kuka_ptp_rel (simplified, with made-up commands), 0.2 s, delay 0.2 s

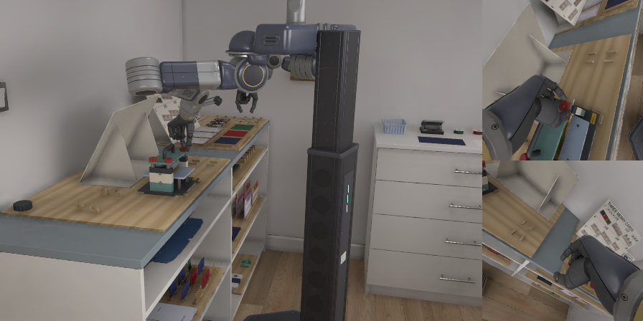R joints 95 74 -81 123 77 -69 6, 388 -300 213, -1 -1 -100, 94 34 -1, 17, tips 15 25 124, 15 69 125, 6 43 74, -10 40 66, -22 39 60. L joints 51 89 -111 126 40 -55 69, 397 106 138, 0 -1 -100, -91 41 0, 12, tips 16 -29 124, 20 -65 125, 7 -45 62, -10 -43 55, -22 -42 51. Torso joints 653. Base. Camera -664 1453 569, 50 -82 -27, -85 -53 1

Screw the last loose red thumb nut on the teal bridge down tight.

R: GRIP(16.4)
L: PTP_REL {A1 0.21, A2 -0.49, A3 0.36, A4 0.18, A5 -0.53, A6 -1.88, A7 1.76}
L: GRIP(12.9)
L: SET_index({index_x 0.5, index_y 1.4, index_z 0.2})
